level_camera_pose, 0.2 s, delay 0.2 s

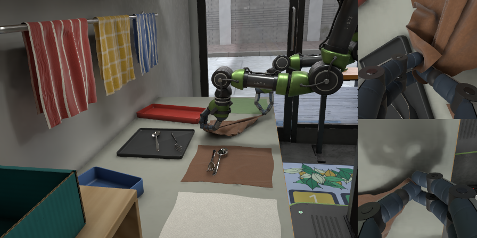R 375 477 1403, -8 94 -33, 97 -1 -26, 0, tips 0 -5 145, 12 2 148, -12 0 146. L 80 458 1209, -47 74 48, 52 67 -53, 0, tips 0 7 146, 12 -3 147, -12 -2 147. Base. Camera 515, -2 33 94, 100 6 0
R594619601492594467597499474000t500500500i500500500m500500500 L520614552453574548552567447000t500500500i500500500m500500500 B500500500

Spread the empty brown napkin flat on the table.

R595622601495598480596499474000t500511494i500490494m500494496 L520618552453574548552567447000t500487493i500509495m500509494
